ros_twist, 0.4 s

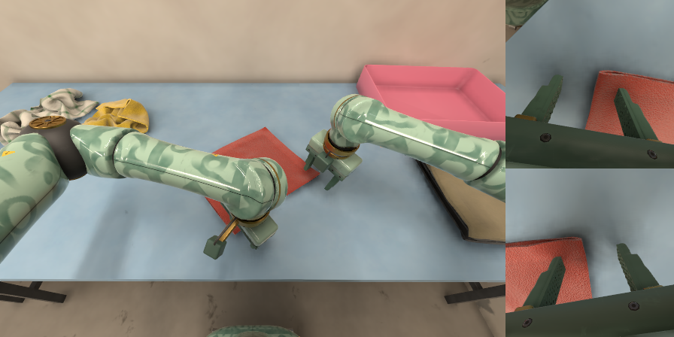R 505 -175 34, 11 7 -99, -76 -63 -13, 65. L 357 18 35, 11 9 -99, 77 63 14, 65. Base. Head 0 52. Camera 176 0 484, 62 0 -79, 0 -100 0

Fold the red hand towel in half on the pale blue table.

right_twist: {linear: {x: -0.001, y: -0.008, z: 0.124}, angular: {x: -0.08, y: 0.14, z: -0.21}}
right_gripper: {position: 0.065}
left_twist: {linear: {x: 0.013, y: 0.015, z: 0.122}, angular: {x: -0.08, y: 0.12, z: -0.20}}
left_gripper: {position: 0.065}
cmd_vel: {linear: {x: 0.000, y: 0.000}, angular: {z: 0.000}}
head: {pan: 0.00, tilt: 0.00}
